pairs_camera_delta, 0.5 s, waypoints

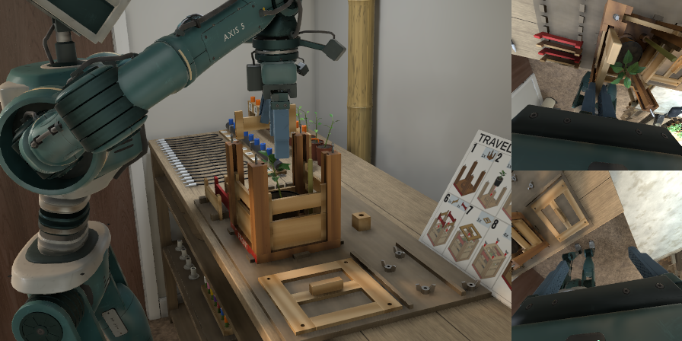R 36 -49 865, 4 94 33, 3 33 -94, 110. L 20 -129 1394, -20 95 24, 33 30 -90, 7. Base. Camera 638, -4 -94 -33

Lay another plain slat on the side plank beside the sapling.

R: position x=+0 y=+0 z=+0 | L: position x=+2 y=+14 z=+5 rotation rx=+0.5 ry=+0.0 rz=+0.2 grip=-6 | base forward=+0 left=+0 turn_left=+0.0
